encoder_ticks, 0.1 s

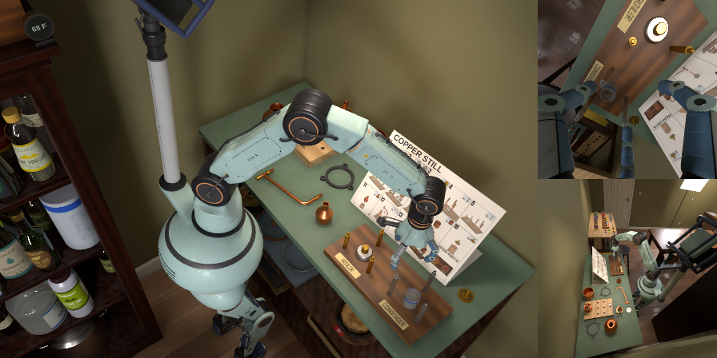R joints 53 32 88 4 56 -64, 331 -444 1045, 1 -2 -100, 99 14 0, 96, tips 0 -56 147, 48 28 147, -49 28 146. Torso joints 318. Base. Camera -386 -792 2157, 38 54 -75, 82 -57 0
2656,2412,3054,2090,2686,1325,96,0,-56,147,48,28,147,-49,28,146,318,0,0,2048

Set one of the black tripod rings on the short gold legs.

2602,2370,3125,2095,2656,1380,96,0,-56,147,48,29,147,-49,28,146,318,0,0,2048
